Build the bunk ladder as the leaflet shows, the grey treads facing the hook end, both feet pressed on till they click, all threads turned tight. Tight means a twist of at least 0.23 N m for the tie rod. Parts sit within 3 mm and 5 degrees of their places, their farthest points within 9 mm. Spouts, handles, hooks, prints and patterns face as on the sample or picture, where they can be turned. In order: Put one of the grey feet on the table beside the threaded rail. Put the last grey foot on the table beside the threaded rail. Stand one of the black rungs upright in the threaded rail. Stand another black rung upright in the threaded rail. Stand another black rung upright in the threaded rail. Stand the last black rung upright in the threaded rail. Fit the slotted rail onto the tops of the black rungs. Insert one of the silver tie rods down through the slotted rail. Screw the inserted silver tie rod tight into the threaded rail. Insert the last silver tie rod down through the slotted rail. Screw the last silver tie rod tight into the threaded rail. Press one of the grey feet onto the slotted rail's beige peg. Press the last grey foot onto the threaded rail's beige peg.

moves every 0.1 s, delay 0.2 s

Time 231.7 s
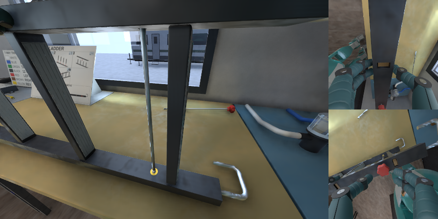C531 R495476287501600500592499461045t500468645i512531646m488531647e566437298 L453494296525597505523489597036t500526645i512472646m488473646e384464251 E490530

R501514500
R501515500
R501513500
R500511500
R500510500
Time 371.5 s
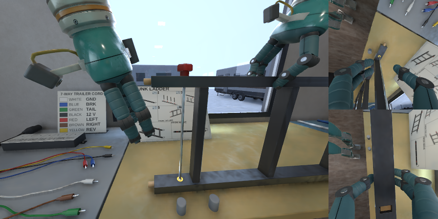C515 R564501321475596509491488599036t500474645i512527646m488527646e625456258 L490526300523592531449484584044t500531645i512470647m488470646e403468279 E500514

L525542498501485490500
L525541498501486489500
L525542499501486489500
L523539499501487490500
L514524499501491494500
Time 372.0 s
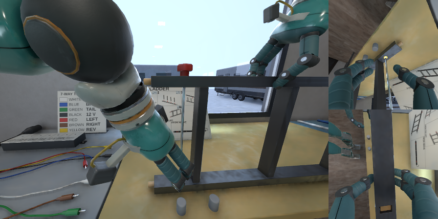C515 R564501321475596509491488599036t500474645i512527646m488527646e625456258 L503547299529587539428493569044t500531645i512470647m488470646e412487283 E500514

L504507499
L500500500500500499500
hold
hold
L499511500501500501500
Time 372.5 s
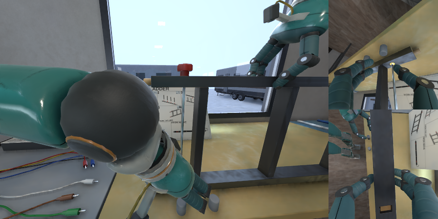C515 R564501321475596509491488599036t500474645i512527646m488527646e625456258 L509558299532584544419500559044t500531645i512470647m488470646e417500281 E500514

L498522500
L499523499
L500517500
L500514500e501506499
L500512500e501504499
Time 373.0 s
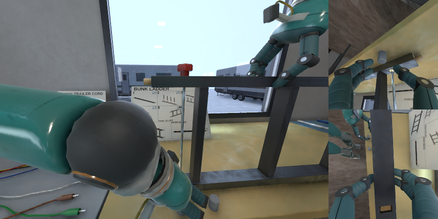C515 R564501321475596509491488599036t500474645i512527646m488527646e625456258 L509566299532584544420499559044t500531645i512470647m488470646e417505280 E500514

L499508500e500503499
L499502500
hold
Lt500496500i500504500m500504500
Lt500495500i500505500m500505500
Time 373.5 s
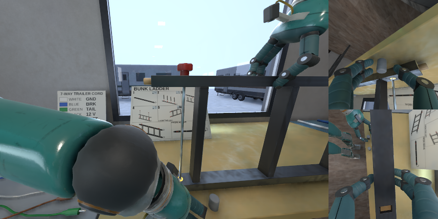C515 R564501321475596509491488599036t500474645i512527646m488527646e625456258 L509570299532584544420499560044t500531645i512470647m488470646e417506279 E500514

L500500500t500495500i500505500
Lt500495500i500505500m500505500
Lt500495500i500505500m500505500
Lt500495500i500505500
Lt500495500i500505500m500505500
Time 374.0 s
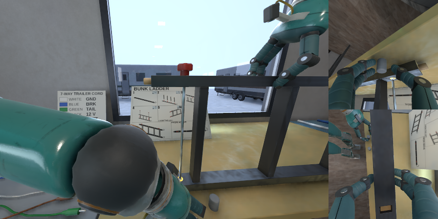C515 R564501321475596509491488599036t500474645i512527646m488527646e625456258 L509570299532584544420499559031t500524645i512477647m488476646e417506279 E500514

Lt500495500i500505500m500504500
Lt500495500i500505500m500504500
Lt500495500i500505500m500504500
Lt500495500i500505500m500504500
Lt500501500i500501500m500504500
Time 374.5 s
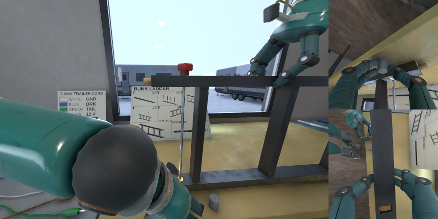C515 R564501321475596509491488599036t500474645i512527646m488527646e625456258 L509570299532584544420499559018t500517646i512483647m488482646e417506279 E500514

Lt500499499i500502499m500501500
Lt500490496i500508497m500506498
Lt500479491i500515494m500512495
Lt500474487i500520491m500518492
Lm500518492
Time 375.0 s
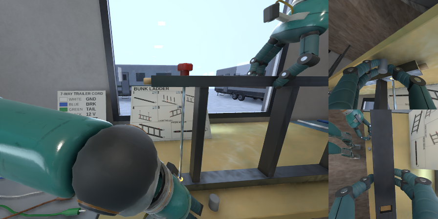C515 R564501321475596509490488599036t500474645i512527646m488527646e625456258 L509570299532584544420499559014t500515645i512485647m488484646e417506279 E500514

Lt500477488i500520491m500519492
hold
Lt500478489
hold
L500498500
L500488500
L499477500
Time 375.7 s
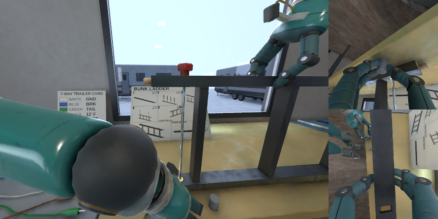C515 R564501321475596509490488599036t500474645i512527646m488527646e625456258 L509570299532584544420499559012t500514644i512485646m488484646e417506279 E500514

L496473503499498498500
L493475506498495495500
L487479511496492492500
L482483514494489489500
L480486516494488487500
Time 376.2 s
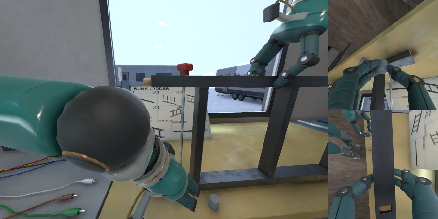C515 R564501321475596509490488599036t500474645i512527646m488527646e625456258 L507558301534583544417504555012t500514644i512485646m488484646e411500279 E500514

L480488516494488487500
L480488516493488488500
L480488516493488488500
L481489516493488488500
L481489516492489488500
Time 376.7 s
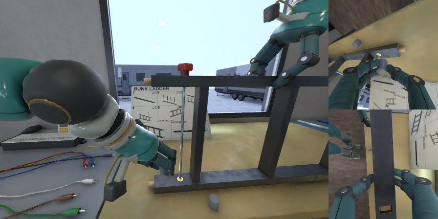C515 R564501321475596509490488599036t500474645i512527646m488527646e625456258 L497551308542580543411528535012t500514644i512485646m488484646e399498273 E500514

L480488516492489488500
L480488516492489488500
L480489515491489488500
L480488516491489488500
L481487516491489488500
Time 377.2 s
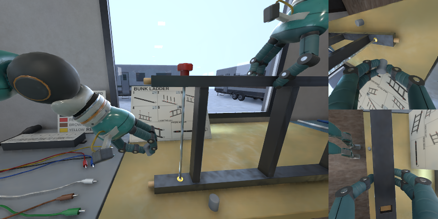C515 R564501321475596509490488599036t500474645i512527646m488527646e625456258 L487545317550576542415551510012t500514644i512485646m488484646e388495265 E500514

L481487515491490488500e488488491
L482486514490490489500e489488492
L482484513490490489500
L483482511490490488500m500520491
L484481510489490488500
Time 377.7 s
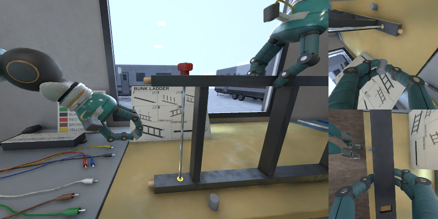C515 R564500321475596509490488599036t500474645i512527646m488527646e625456258 L475537326559570539431569480012t500514644i512485646m488484646e380489259 E500514

L487480507489491489500
L490479503489491489500
L494478499488491489500
L498477495488491489500
L502477491488492489500
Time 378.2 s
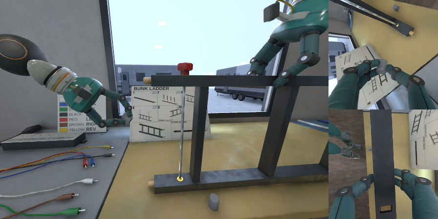C515 R564500321475596509490488599036t500474645i512527646m488527646e625456258 L468526330567564537453575454012t500514644i512485646m488484646e376485254 E500514

L505478489488492489500
L506479487488492490500
L509480485487492490500
L510482484487492489500
L511482483487493489500
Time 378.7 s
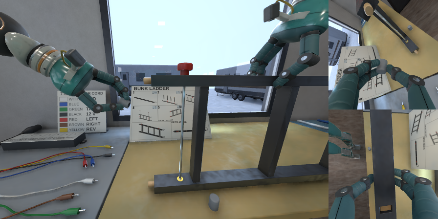C515 R564500321475596509490488599036t500474645i512527646m488527646e625456258 L470514324573559535477569432012t500514644i512485646m488484646e374481252 E500514

L511482483487493490500e497489496
L511482483486493490500e498488497
L512482483486494490500
L511484484487494490500
L507489490492496494500t500479490i500520491
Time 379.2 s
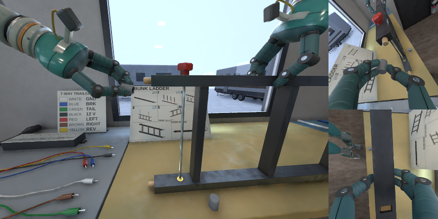C515 R564500321475596509490488599036t500474645i512527646m488527646e625456258 L477504315579552532501552414012t500514644i512485646m488484646e372476249 E500514

hold
hold
hold
hold
L502501500495498496500
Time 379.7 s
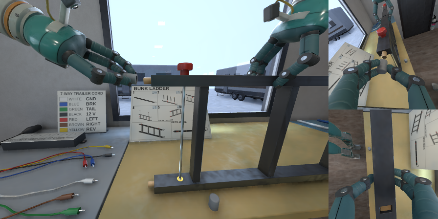C515 R564500321475596509490488599036t500474645i512527646m488527646e625456258 L479500312581549531508543410012t500514645i512485646m488484646e372475249 E500514

L504503499489496492500
L505503499487496491500
L506503499488496492500
L506502499493497495500
L506500500498499498500
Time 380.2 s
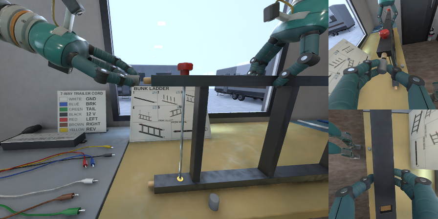C515 R564500321475596509490488599036t500474645i512527646m488527646e625456258 L482502312585544528518526405012t500514645i512485646m488484646e372478250 E500514

L507499500
L506500500
hold
L501500500
hold
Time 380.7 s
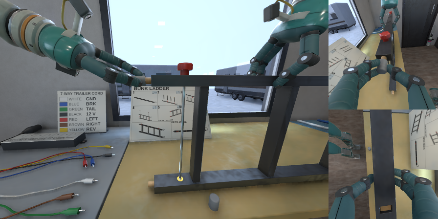C515 R564500321475596509490488599036t500474645i512527646m488527646e625456258 L484502312586543528519524405012t500514645i512486646m488484646e373478252 E500514

hold
L502500500
L505500500
L506500500
L506500500
L506500500
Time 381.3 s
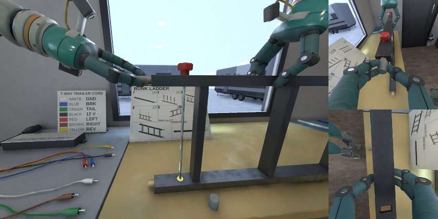C515 R564500321475596509490488599036t500474645i512527646m488527646e625456258 L486502312586543528519524405012t500514645i512486646m488484646e374478253 E500514

L506500500
L507500500
L508500500
L507500500
hold
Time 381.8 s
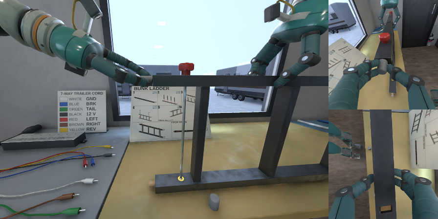C515 R565500321475596509491488599036t500474645i512527646m488527646e625456258 L488502312585544528519524405012t500514645i512486646m488485646e376478255 E500514

L501500499
L498500499
L495500499
L493500499
hold
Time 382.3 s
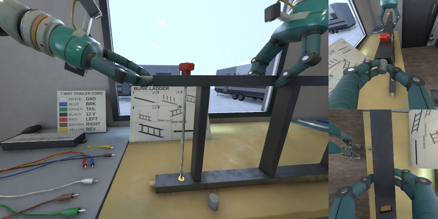C515 R564500321475596509491488599036t500474645i512527646m488527646e625456258 L487502312586543528519524405012t500514645i512486646m488485646e375478254 E500514

hold
L499500500
hold
hold
L502500500
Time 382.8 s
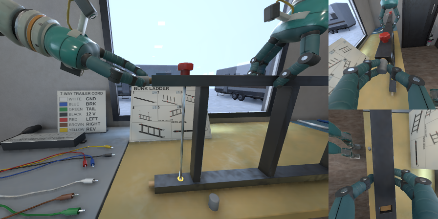C515 R564500321475596509490488599036t500474645i512527646m488527646e625456258 L486502312586543528519524405012t500514645i512486646m488485646e374479253 E500514

L505500500
L506500500
L506500500499500500500
L507500500
L509500500
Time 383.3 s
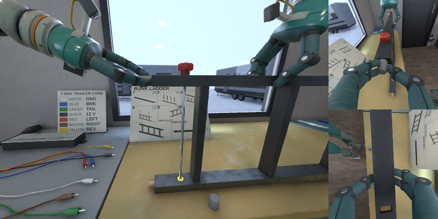C515 R564500321475596509491488599036t500474645i512527646m488527646e625456258 L488502312586543528519523405012t500514645i512486646m488485646e375478254 E500514

L511500500
L511500499500501499500e506498507
L512500499t500477488i500519492m500518493
L513500500
Rt500534484i500474491m500474491 L514500500
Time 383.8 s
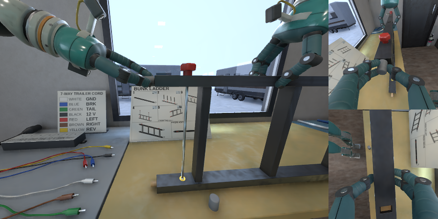C515 R566501321476597509491488599036t500474645i512527646m488527646e625456257 L490502312585544528519523405012t500514644i512486646m488485646e377478256 E500514

L514500499
L513499499
hold
L507499498
L502499498
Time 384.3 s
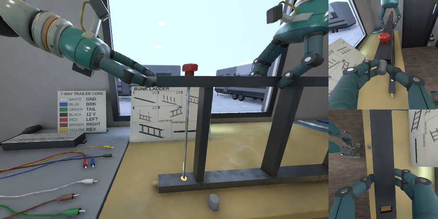C515 R566501321476597509491488599036t500475645i512528646m488527646e625456257 L491502313585544528520523405011t500513644i512485646m488484646e377478257 E500514

L498499498
L495500498
L493500498
L492500498
L494500499
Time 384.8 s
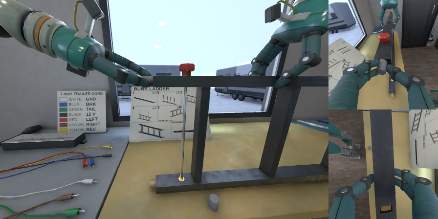C515 R565501321475596509491488599036t500474645i512528646m488527646e625456257 L488502312586543528519523405012t500513644i512485646m488484646e376478255 E500514

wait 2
L499500500
Lt500482492i500515494m500514495
L499500500t500494498i500505499m500505499
Lt500501500i500499500m500499500
Lt500502500i500498500m500498500
L500500500t500503499i500497499m500497499
Lt500504500i500496500m500496500
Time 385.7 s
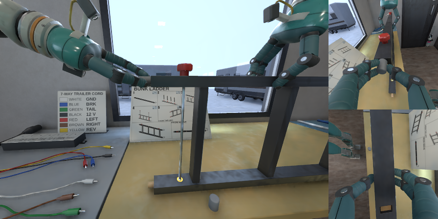C515 R564501321475596509490488599036t500474645i512528646m488527646e625456258 L487502312586543527519523405015t500515645i512483647m488483647e375479254 E500514

Lt500514500i500487500m500487500
Lt500513501m500489500
Li500491500m500492500
hold
Lt500502500
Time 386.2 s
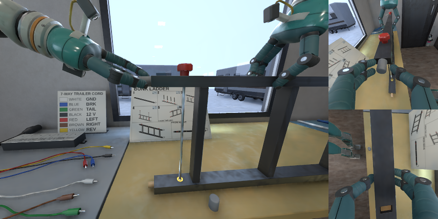C515 R564501321475596509491488599036t500474645i512528646m488527646e625456258 L487502312586543527519523404039t500528645i512472647m488472646e375479254 E500514

hold
hold
L488497499
L476495498
L472498496502501502500
L474503495505502504500
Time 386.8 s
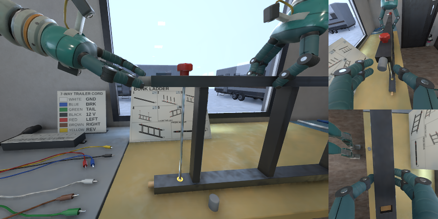C515 R564501321475596509491488599036t500474645i512528646m488527646e625456258 L484501312586543527519523405043t500531645i512470647m488471646e374478252 E500514

L479511494509503507500
L485519493513503510500
L490524492514504511500e495493490
L493525492514505511500
L496525493514505512500
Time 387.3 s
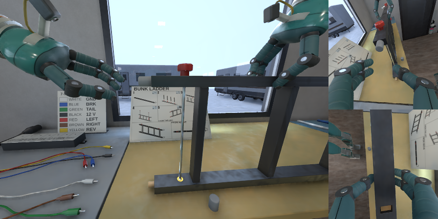C515 R564501321475596509491488599036t500475645i512528646m488527646e625456258 L472508308581550531509542410043t500531645i512470647m488471646e368476241 E500514

L498525493514505512500
L501525493513505512500
L504526493512506513500
L508525494512506513500
L511524494512506513500
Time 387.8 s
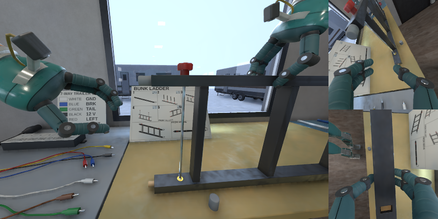C515 R564500321475596509491488599036t500475645i512528646m488527646e625456258 L471522304572559537488563423043t500531645i512470647m488471646e368477241 E500514

L513522495512506513500
L516521496512507513500
L519518497511507513500
L521516497511507514500
L522514498510508514500
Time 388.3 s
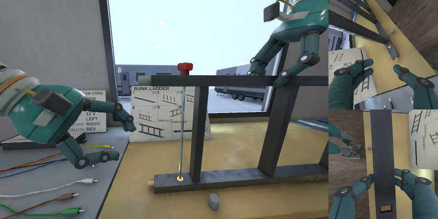C515 R564500321475596509491488599036t500475645i512528646m488527646e625456258 L479534302562567542462572441043t500531645i512470647m488471646e374488250 E500514

L522513498510508514500
L521512498510508514500
L521510498509508514500
L522509499508508514500
L523510499508509514500
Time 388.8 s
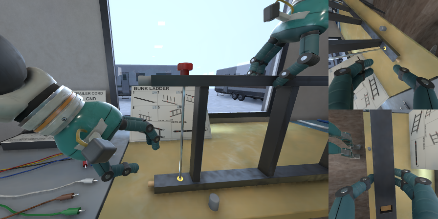C515 R564500321475596509491488599036t500475645i512528646m488527646e625456258 L491541301550573546436567462043t500531645i512470647m488471646e387497264 E500514

L524510499508509514500
L525510499507509514500
L526510498507510515500
L526511498506510515500
L526511498506509514500
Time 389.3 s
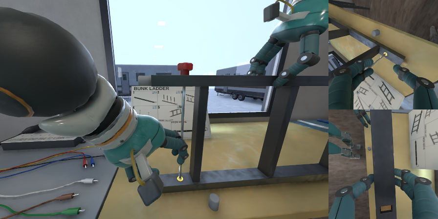C515 R564500321475596509491488599036t500475645i512528646m488527646e625456258 L504546301538579549415550484043t500531645i512470647m488471646e407499278 E500514

L526510499506509514500e543493516
L526510499505510515500
L526511498504510515500
L526511498504510515500
L526510498504511515500
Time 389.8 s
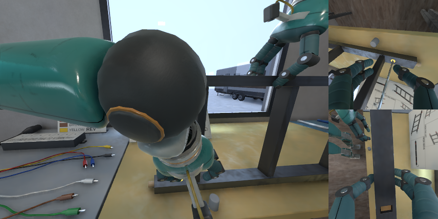C515 R564500321475596509490488599036t500475645i512528646m488527646e625456258 L517553301524582552403525505043t500531645i512470647m488471646e431496286 E500514

L526510498503511515500
L524510498503509514500
L515506499502506508500
L505502500
L500500500
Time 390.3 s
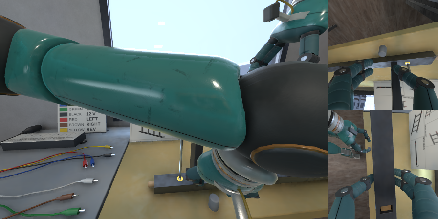C515 R564500321475596509490488599036t500475645i512528646m488527646e625456258 L529558301512584553403500523043t500531645i512470647m488470646e451493287 E500514

hold
L500502499
L499512500500500500500
L498521501500500501500
L498521501
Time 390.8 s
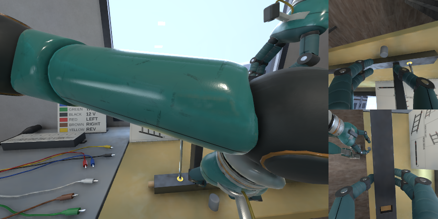C515 R564500321475596509491488599036t500475645i512528646m488527646e625456258 L529560301513584553403500523043t500531645i512470647m488470646e451495287 E500514

L499517500
L500514500
L500513500
L499508500
hold
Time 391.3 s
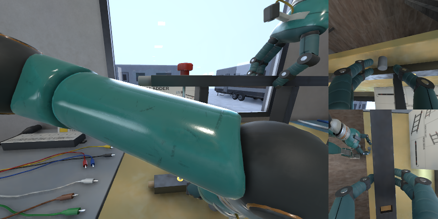C515 R564500321475596509490488599036t500475645i512528646m488527646e625456258 L529569301512584553403499523043t500531645i512470647m488470646e452500285 E500514

hold
Lt500496500i500504500m500504500
Li500505500
Lt500496500i500505500m500504500
Lt500496500i500505500m500504500
Lt500496500i500505500m500504500
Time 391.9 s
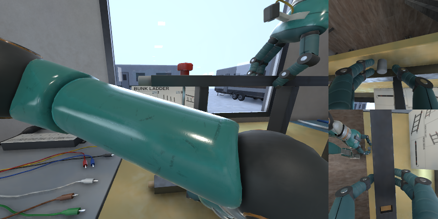C515 R564500321475596509490488599036t500475645i512528646m488527646e625456258 L529570301512584553403499523036t500527645i512474647m488474646e451500285 E500514

Lt500496500i500505500m500504500
Lt500496500i500505500m500504500
Lt500496500i500505500m500504500
Lt500496500i500505500m500504500
Lt500496500i500505500m500504500
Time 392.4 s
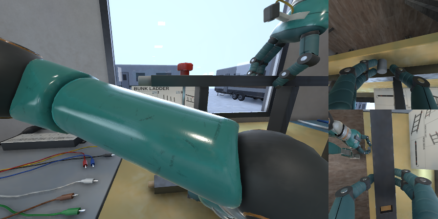C515 R564500321475596509490488599036t500475645i512528646m488527646e625456258 L529570301512584553403499523024t500522645i512481647m488479646e451500285 E500514

Lt500496500i500505500m500504500
Lt500496500i500505500m500504500
Lt500501500i500501500m500504500
Lt500500501m500499500
Lt500491497i500508497m500506498
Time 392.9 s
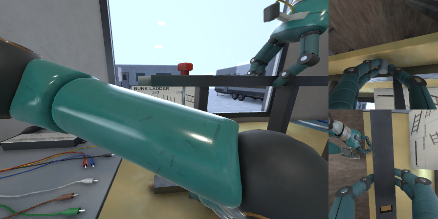C515 R564500321475596509490488599036t500475645i512528646m488527646e625456258 L529570301512584553403499523016t500518646i512485647m488484647e451500285 E500514

Lt500480492i500515494m500512495
Lt500474487i500520491m500518492
Lt500477488m500518492
Lt500477488i500520491m500519492
Lt500478489
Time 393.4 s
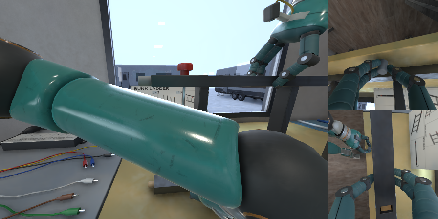C515 R564500321475596509490488599036t500475645i512528646m488527646e625456258 L529570301512584553403499523012t500515644i512487646m488484646e451500285 E500514

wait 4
L501500501
hold
hold
hold
R501497500 L500489500
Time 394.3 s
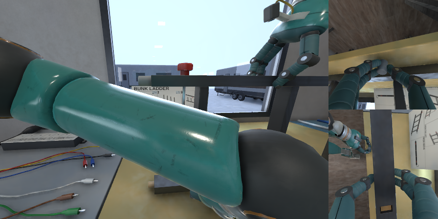C515 R564500321475596509490488599036t500475645i512528646m488527646e625456258 L529570301512584553403499523012t500515644i512487646m488484646e452500285 E500514

R501496500 L499477500e498485505
R502495500 L494473500499497497500e490484506
R502494500500500501500 L489476500498495493500e481490504
R502493500 L484484500497492490500
R501492499 L481490501495490488500
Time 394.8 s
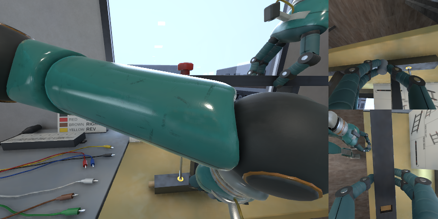C515 R564500321475596509490488599036t500474645i512528646m488527646e625456258 L528561301514584553402503521012t500515644i512487646m488484646e450496287 E500514

R501491499501501501500 L479495501494490486500
R501491499 L479496501494489486500
R501491499 L479496500494489487500
R501491499500500501500 L479496500494489487500
R502487499 L478496501493490487500
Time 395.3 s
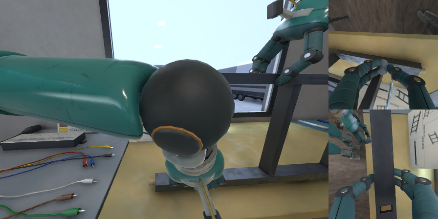C515 R565499321474596509491488599036t500474645i512528646m488527646e625455257 L516556301525584548405530498012t500515644i512487646m488484646e428499285 E500514

R502488499 L477496501493490487500
R501491500 L476495500493489487500e463502486
L475496500492489488500
R500495499 L475496501491490488500
L475496501491490488500m500520491
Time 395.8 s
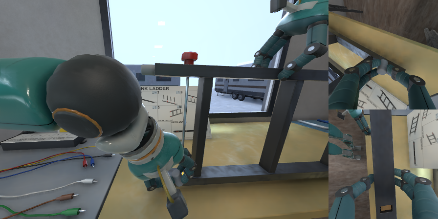C515 R566496321473596509491488599036t500474645i512528646m488527646e625455257 L504553301537583543417550474012t500515644i512487646m488484646e408502277 E500514

L476495500491490488500
L477496500490490488500
L478496501490490488500
L479496501490490489500
L479497500489490489500
